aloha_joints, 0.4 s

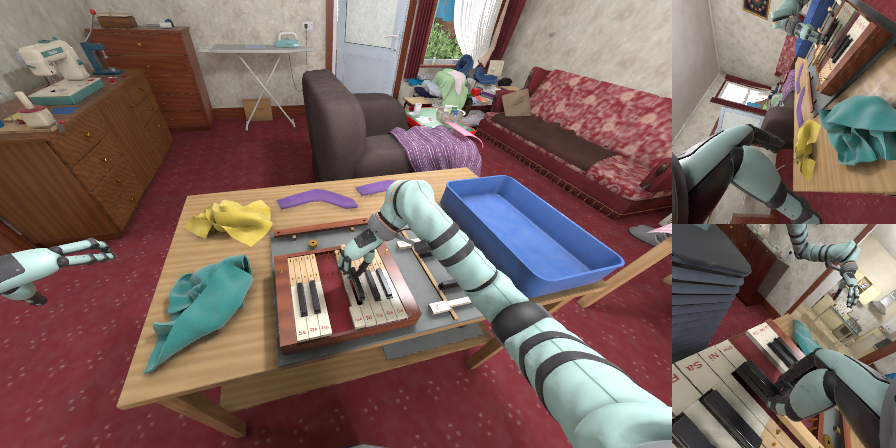R joints 46 36 -17 99 123 -118 -8, 471 -140 97, -5 3 -100, -9 100 3, 6, tips 13 30 105, 17 48 106, 4 48 105. L joints 8 72 17 129 93 -66 -3, 467 327 214, 49 10 -87, -58 78 -24, 81, tips 13 10 103, 18 -89 104, 3 -90 105. Torso joints 202. Base. Head -12 33. Camera 172 -17 547, 71 -17 -69, -20 -98 4
[0.133, 1.260, 0.301, 2.251, 1.620, -1.149, -0.060, 1.00, 0.013, 0.010, 0.103, 0.018, -0.089, 0.104, 0.003, -0.090, 0.105, 0.801, 0.635, -0.302, 1.733, 2.142, -2.057, -0.134, 0.07, 0.013, 0.030, 0.105, 0.017, 0.048, 0.106, 0.004, 0.048, 0.105, 0.202, 0.000, 0.000, 0.000, -0.209, 0.584]

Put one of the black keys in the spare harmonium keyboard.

[0.133, 1.260, 0.301, 2.251, 1.620, -1.149, -0.060, 1.00, 0.013, 0.010, 0.103, 0.018, -0.089, 0.104, 0.003, -0.089, 0.105, 0.780, 0.620, -0.295, 1.730, 2.115, -2.047, -0.163, 0.00, 0.013, 0.042, 0.100, 0.017, 0.042, 0.104, 0.004, 0.042, 0.102, 0.202, 0.000, 0.000, 0.000, -0.207, 0.584]
